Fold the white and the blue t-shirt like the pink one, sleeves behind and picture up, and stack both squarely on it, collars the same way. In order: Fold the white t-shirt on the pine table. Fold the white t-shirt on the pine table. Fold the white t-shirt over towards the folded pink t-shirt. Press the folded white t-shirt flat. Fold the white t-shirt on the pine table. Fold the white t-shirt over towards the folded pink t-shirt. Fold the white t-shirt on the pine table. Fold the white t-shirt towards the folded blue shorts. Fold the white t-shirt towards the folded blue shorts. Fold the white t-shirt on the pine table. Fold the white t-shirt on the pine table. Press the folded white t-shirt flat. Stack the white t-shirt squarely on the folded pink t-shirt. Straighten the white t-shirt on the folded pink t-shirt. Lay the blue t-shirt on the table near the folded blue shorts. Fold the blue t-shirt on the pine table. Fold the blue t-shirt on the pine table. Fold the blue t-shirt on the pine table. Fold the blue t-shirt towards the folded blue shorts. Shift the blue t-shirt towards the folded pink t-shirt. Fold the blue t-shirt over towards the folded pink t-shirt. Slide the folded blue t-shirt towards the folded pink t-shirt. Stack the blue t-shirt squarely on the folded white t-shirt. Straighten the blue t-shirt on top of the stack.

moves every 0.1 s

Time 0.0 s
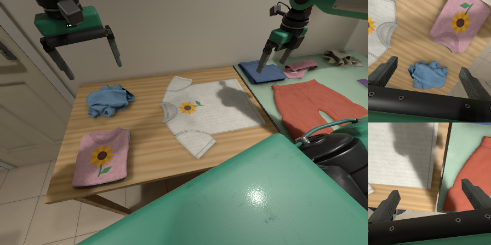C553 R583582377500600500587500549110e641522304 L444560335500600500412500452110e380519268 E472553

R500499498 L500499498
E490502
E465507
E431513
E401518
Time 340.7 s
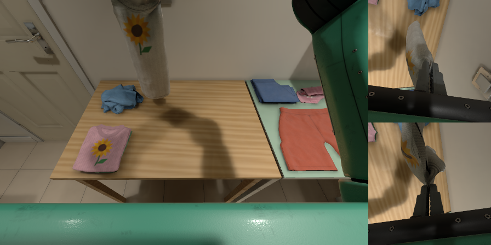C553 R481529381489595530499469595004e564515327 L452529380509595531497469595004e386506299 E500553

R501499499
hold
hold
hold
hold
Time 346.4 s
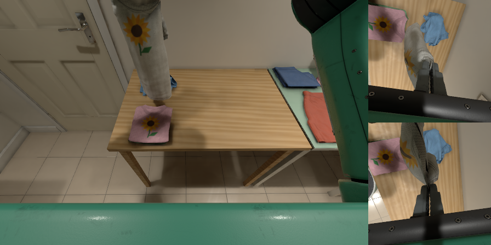C553 R481529381490595530499470595004e564515327 L452529380509595531497469595004e386506299 E500553

hold
hold
hold
hold
hold
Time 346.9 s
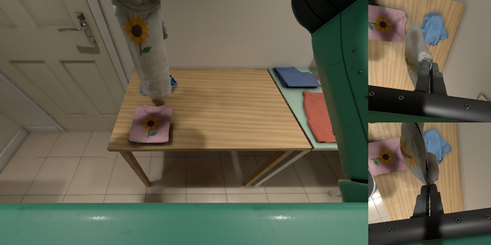C553 R481529381490595530499470595004e564515327 L452529380509595531497469595004e386506299 E500553

hold
hold
hold
hold
hold
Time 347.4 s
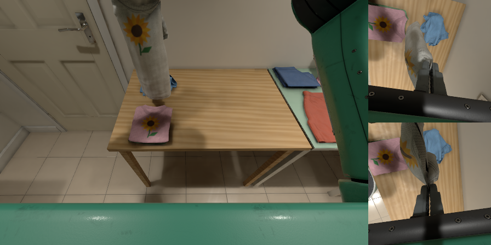C553 R481529381490595530499470595004e564515327 L452529380509595531497469595004e386506299 E500553

hold
hold
hold
hold
hold
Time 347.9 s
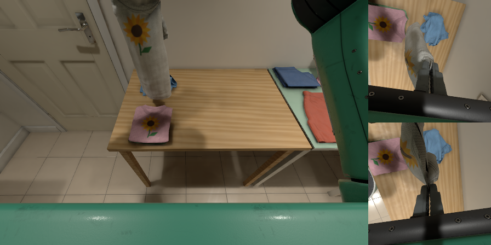C553 R481529381490595530499470595004e564515327 L452529380509595531497469595004e386506299 E500553

hold
hold
R499501495 L499501496
R497504491 L496504492
R494507486 L494507487
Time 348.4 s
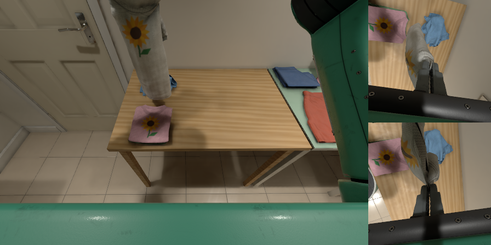C553 R480530379490595530499470595004e564516327 L451530378509595531497469595004e384507298 E500553

R494509482 L493509483
R496509479 L496509480499499500500
R499508478 L499508478
R501507478 L501506478
R501507478 L500506478500500500500
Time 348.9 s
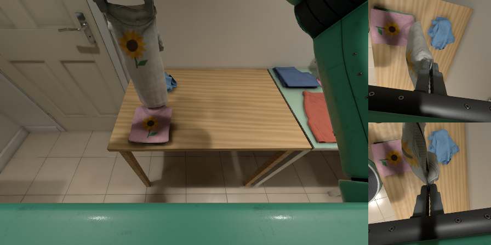C553 R478535369489595531499469595004e567518328 L449535368508595531496469595004e377509293 E500553

R501508478 L500507478
R501509478e507502501 L500509478
R501510479 L502510479
R502512479 L502512480499500500500
R502514481498499499500 L502514481
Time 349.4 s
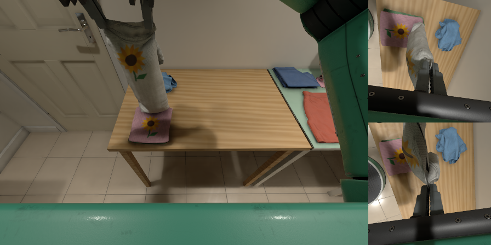C553 R478541358489595531499469595004e571520329 L449541358508595531496469595004e371512289 E500553

R502515482 L501515482498500500500
R501516483498500500500 L501515483498500500500
R501516483 L501515483498500500500
R502515482498500500500 L501515483498500500500
R502516482 L501516483e494505495
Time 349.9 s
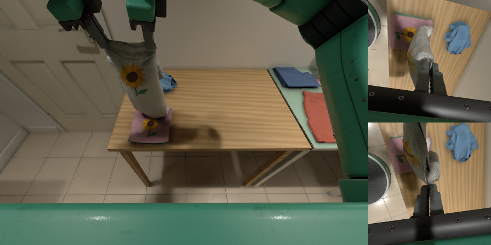C553 R479550350490596527499472596004e573525330 L449550349509596528496472596004e367516286 E500553

R501516483498500500500 L501516483498500500500e494504495
R501516484498499500500 L501516483498500500500
R502516484497499500500 L501516483498500500500
R502517484497500500500 L501517484498500500500
R501517484498500500500 L502516484497500500500
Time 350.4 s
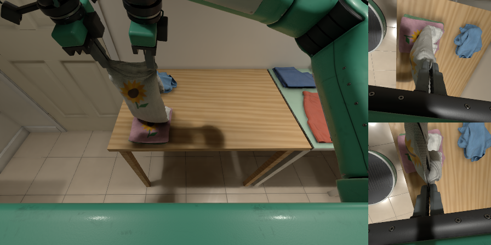C553 R479559342490597524499476597004e575530332 L449560341509597525497476597004e364519283 E500553

R501517484498500500500e502506501 L502517484497500500500
R501517484497500500500e502509502 L501517484497500500500
R501517484497500500500e501509502 L501517485497500500500
R501518484496499500500e500512503 L501517485497500500500
R502518485496499500500 L501518485497500500500
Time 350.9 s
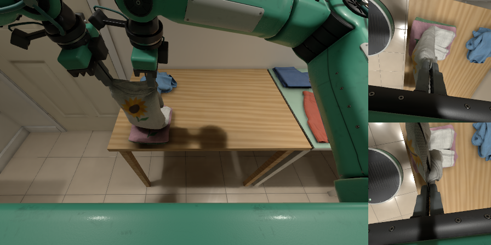C553 R479569334490598518498482598004e576534333 L450569333509598519497481598004e362522282 E500553

R502518485496499500500 L501518485496500500500
R501518485497500500500 L501518485496500500500
R501518485496500500500 L501518485496500500500
R501517486496500499500 L501518486496500500500
R502514489496500499500 L501514489496500500500
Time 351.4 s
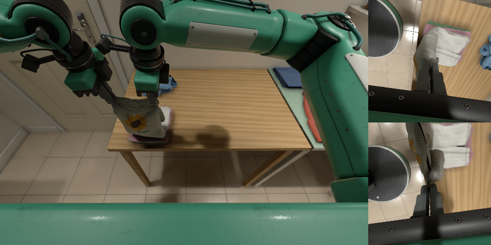C553 R479579327491599512498488599004e576540334 L450579326509599513497488599004e360526282 E500553

R501510492497499500500 L501510492
R501505495 L501505495
hold
hold
hold
L501499499499500500500
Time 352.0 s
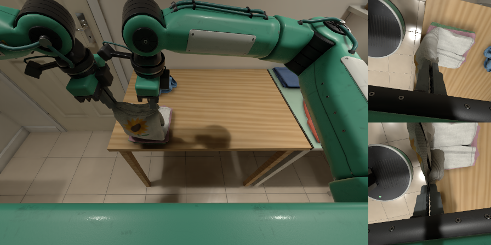C553 R479581326490599510497490599004e575543334 L450582325509599511497489599004e359528282 E500553

hold
hold
hold
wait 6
R501500503499500500500 L500500503498500501500e503497503
R500502508497500500500 L500501508496500501500
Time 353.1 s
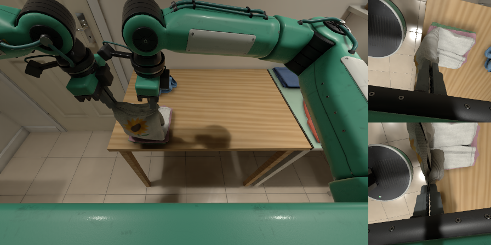C553 R479581326490599509498490599004e576543334 L450582326509599509497491600004e360527283 E500553

R499504514494500500500 L499503514494500500500
R498505517493500500500 L498505517493500500500
R497507518493500500500 L497507518493500500500
R497509518494500500500 L497509517494500500500
R498510517495500500500 L498510516495500500500
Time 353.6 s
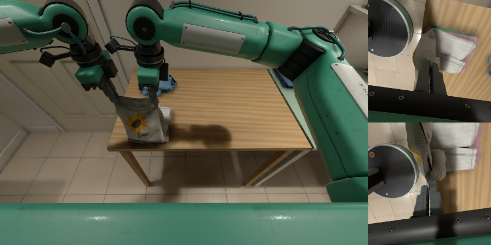C553 R477585335491600498498502600004e574548335 L448585334510599497497503600004e363529288 E500553

R498511516496500500500 L498511516496500500500
R498513516496500501500 L498513516496500500500
R498514516496500501500 L498514515496500501500
R499515515496500500500 L498514515496500501500
R500514514496500500500e494508501 L499515515496501500500
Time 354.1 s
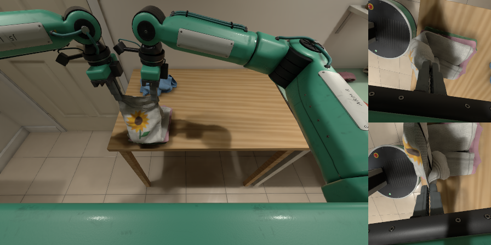C553 R476592344491599489498510599004e572554335 L446592343509599489498511599004e366532294 E500553

R500514514496500500500e495508501 L500515515496501500500
R501514515496500500500e496509500 L500514514496500500500
R502515515496499500500 L501514514496500500500
R502513516496499500500 L502514515496500500500
R503515515496500500500 L502515514496500500500
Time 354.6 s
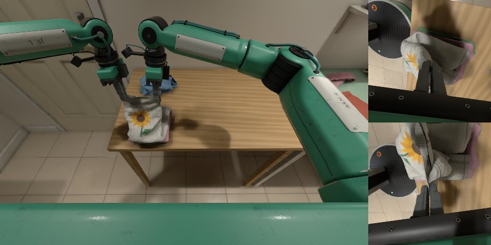C553 R475600353491598481497518598004e569559335 L446601352510598481499519598004e371536301 E500553

R503515514496500500500 L503515514496500500500e514506515
R503515514496500500500 L503515514496500501500e515505515
R503514514496500500500 L503515514496500501500
R504515514496500500500 L503514514496500500500
R504514514496500500500 L503515514495500500500
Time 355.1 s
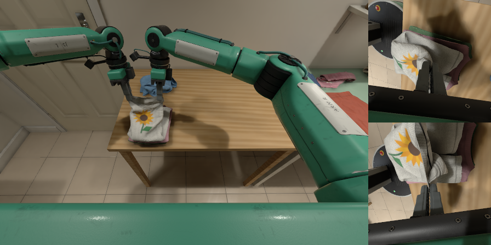C553 R477609361491596474497526596004e566564335 L447609360510596474499527596004e378539308 E500553

R504514514495500501500 L504514514495500500500
R505514514494500501500 L505514513494500500500
R506514514494500500500 L505514513494500500500
R505514514495499500500 L505514513494501500500
R504515513495499500500 L504514513494501500500
